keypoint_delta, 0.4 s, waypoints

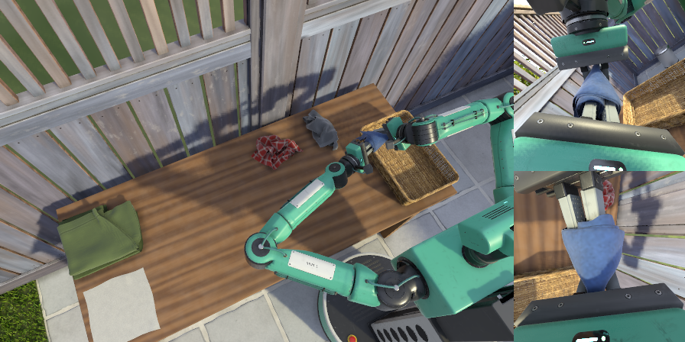R 455 1144 697, -42 79 44, -54 -61 58, 16. L 438 1127 661, 74 0 67, 36 84 -40, 10. Base. Camera 2326, 1 90 43, 100 -1 0

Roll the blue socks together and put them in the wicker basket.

R509500508496497502501502497 L500500500502503499499496502 B500500500
